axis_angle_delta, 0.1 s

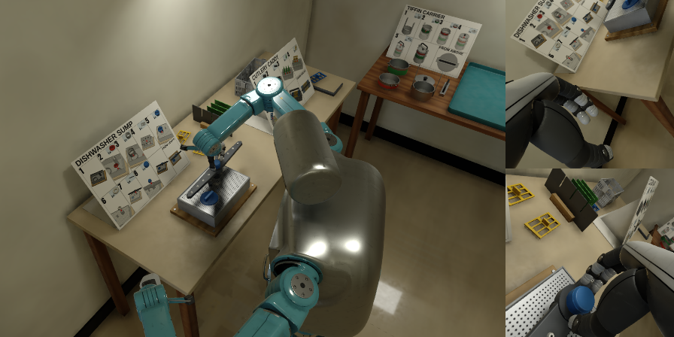R 448 -343 146, 0 0 -100, -6 -100 0, 42, tips 13 18 124, 24 76 125, 6 76 125. L 418 239 168, 0 0 -100, -64 77 0, 42, tips 15 -19 125, 24 -76 125, 6 -75 125. Base. Camera 62 694 1241, 16 -68 -71, -96 -26 4

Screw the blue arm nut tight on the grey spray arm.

right position: 0.0 0.0 0.0; rotation: -0.02 0.72 0.69 0.1; gripper: 4.0; thumb: 0.2 0.1 0.1; index: -0.1 -0.2 0.0; middle: 0.0 -0.1 0.1
left gripper: 4.2; thumb: 0.0 0.0 0.0; index: 0.0 -0.1 0.0; middle: 0.0 0.0 0.0
base: 0.0 0.0 0.0
